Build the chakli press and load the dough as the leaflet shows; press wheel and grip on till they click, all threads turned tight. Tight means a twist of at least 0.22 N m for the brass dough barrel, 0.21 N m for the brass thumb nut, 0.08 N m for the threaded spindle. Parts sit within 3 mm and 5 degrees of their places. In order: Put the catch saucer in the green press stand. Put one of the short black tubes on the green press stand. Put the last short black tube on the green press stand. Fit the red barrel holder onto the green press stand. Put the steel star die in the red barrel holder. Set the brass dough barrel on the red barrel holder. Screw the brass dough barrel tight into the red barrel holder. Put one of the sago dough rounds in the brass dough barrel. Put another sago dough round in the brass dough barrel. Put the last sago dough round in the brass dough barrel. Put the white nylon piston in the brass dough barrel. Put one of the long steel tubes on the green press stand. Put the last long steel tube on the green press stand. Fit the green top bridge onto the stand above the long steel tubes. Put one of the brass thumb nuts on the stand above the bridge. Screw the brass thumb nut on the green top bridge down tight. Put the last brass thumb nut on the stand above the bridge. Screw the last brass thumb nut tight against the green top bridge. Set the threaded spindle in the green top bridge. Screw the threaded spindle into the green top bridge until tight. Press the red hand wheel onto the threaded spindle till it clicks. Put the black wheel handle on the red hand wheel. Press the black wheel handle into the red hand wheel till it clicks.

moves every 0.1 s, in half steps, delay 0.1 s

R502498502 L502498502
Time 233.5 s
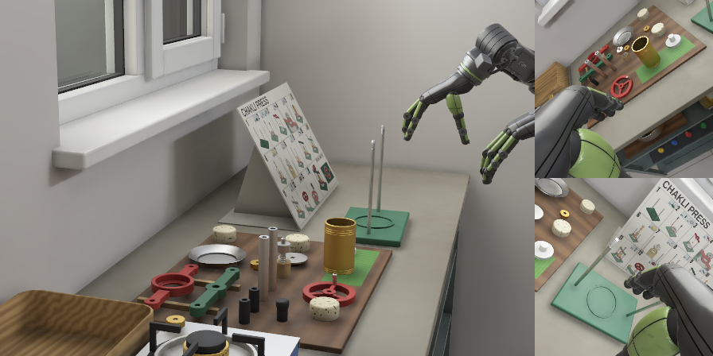C514 R589584690500600501404500529096t515488623i521606624m504606625r487607622l472604602e662558737 L607582593501600500596499472096t515512623i521394624m504394625r487393622l472396602e658573527

R502492502 L502492502
R502478502e500480498 L502476502e498482500
R502460502e500464498 L504460502e500464500
R502452502e500454498 L502452502e502454500
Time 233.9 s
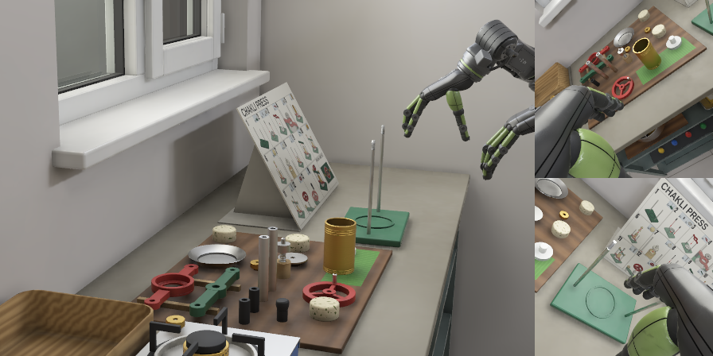C514 R589581690500600501404500529096t515488623i521606624m504606625r487607622l472604602e662556737 L607579593501600500596499472096t515512623i521394624m504394625r487393622l472396602e658571528

R504456502e500456500 L502456502e502456500
R504464502e500464500 L502464502e504462498
R502480502e500480500 L504478502e504478498
hold
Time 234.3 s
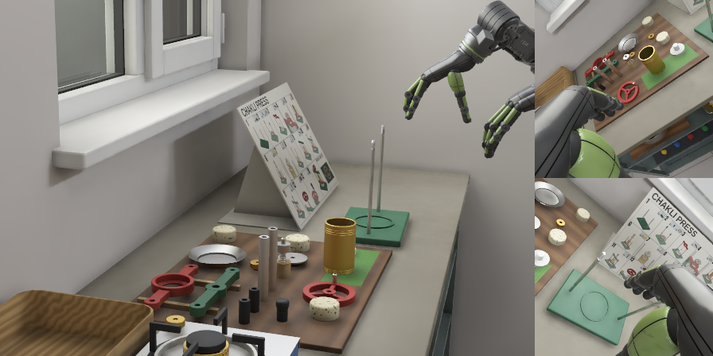C514 R589573690500600501404500529096t515488623i521606624m504606625r487607622l472604602e662547737 L607570593501600500596499472096t515512623i521394624m504394625r487393622l472396602e658562527

hold
hold
hold
hold
L502498502 B504502496
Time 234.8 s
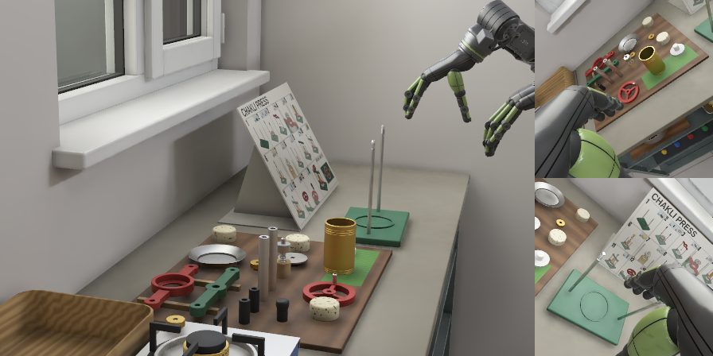C514 R589573690500600501404500529096t515488623i521606624m504606625r487607622l472604602e662546737 L608570593501600500596499472096t515512623i521394624m504394625r487393622l472396602e659561527

B512506488
B524511477
B535515467
B544519459
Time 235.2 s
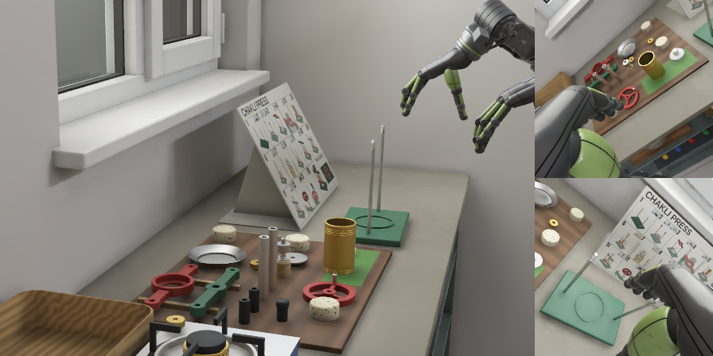C514 R585572695500600501406499533096t515488623i521606624m504606625r487607622l472604602e658546740 L599570598500600500594500467096t515512623i521394624m504394625r487393622l472396602e642561530

B549522454
L498498502 B553523450
R504496501 B554522449
B553522450
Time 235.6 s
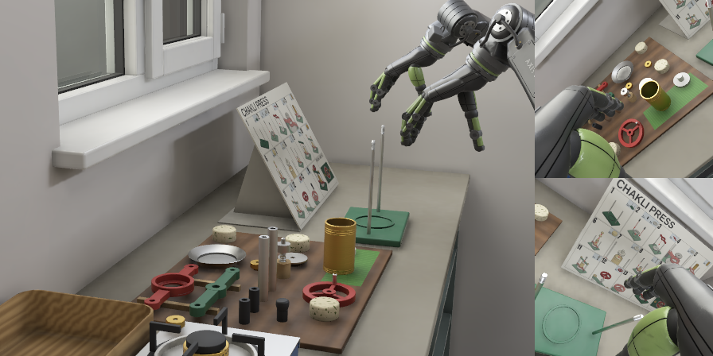C514 R569573712501600501411500546096t515488623i521606624m504606625r487607622l472604602e649546746 L569570614501600500589499454096t515512623i521394624m504394625r487393622l472396602e602561542

B548521454
B542518460
B533514468
B523510478
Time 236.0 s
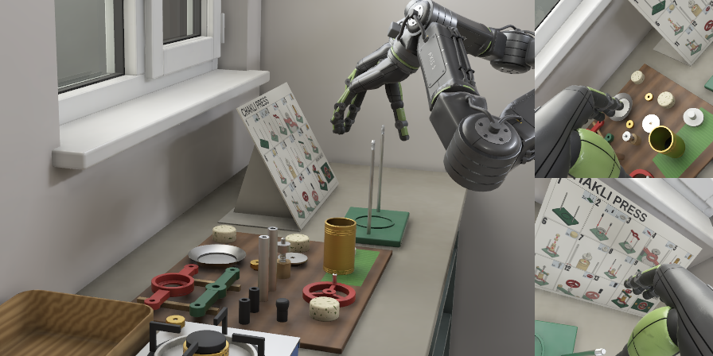C514 R558573729501600501418500557096t515488623i521606624m504606625r487607622l472604602e644546752 L547571631501600500583499444096t515512623i521394624m504394625r487393622l472396602e576561553

B511505489
hold
hold
hold
